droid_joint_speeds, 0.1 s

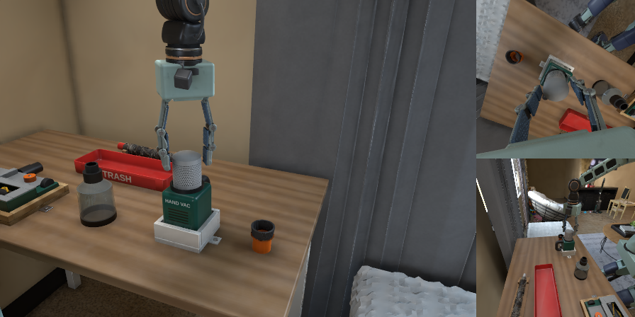R joints 25 14 20 109 -5 58 -65, 457 -56 184, 0 0 -100, -88 47 0, 70. Torso joints 242. Base. Camera 31 -532 448, 72 58 -39, 64 -77 3

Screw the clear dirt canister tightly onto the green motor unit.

[0.00, 0.00, 0.00, 0.00, 0.00, 0.00, 0.00, 0.48, 0.000, 0.000, 0.000, 0.00]
